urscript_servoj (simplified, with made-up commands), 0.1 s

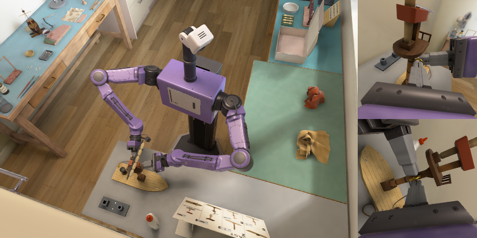R joints 112 54 42 132 -23 52 23, 522 -110 180, 83 42 -37, 44 -7 89, 2. L joints 88 38 68 114 -29 26 101, 513 -64 181, 54 -80 -26, -83 -56 0, 1. Torso joints 811. Base. Camera 768 409 1380, -43 -31 -85, -49 87 -7
right: servoj([1.9602, 0.9357, 0.7374, 2.3089, -0.3986, 0.9028, 0.4076])
right: rq_move(250)
left: servoj([1.5279, 0.6611, 1.1824, 1.9974, -0.5129, 0.4560, 1.7630])
left: rq_move(252)
set_torso([0.811])
set_base([0.000, 0.000, 0.0000])

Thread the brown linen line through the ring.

right: rq_move(223)
left: rq_move(254)
set_base([0.000, 0.000, -0.0002])
